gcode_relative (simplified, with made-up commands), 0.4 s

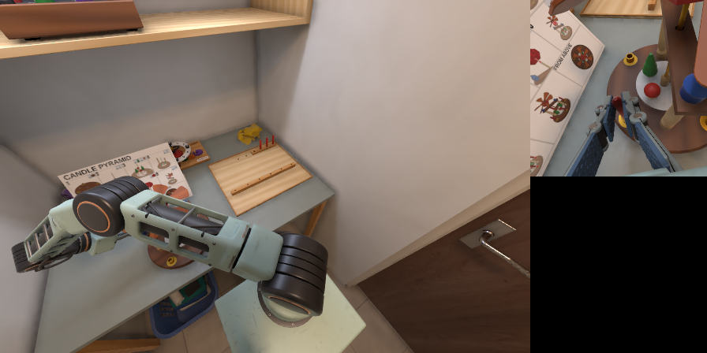R 529 337 122, 36 -61 -71, -87 -50 -1, 13. Base. Camera -13 93 789, 57 -35 -74, -53 -85 0

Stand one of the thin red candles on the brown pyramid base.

G91 G1 X0.4 Y0.8 Z-10.4 A-0.4 B0.3 C-0.1 S8.5
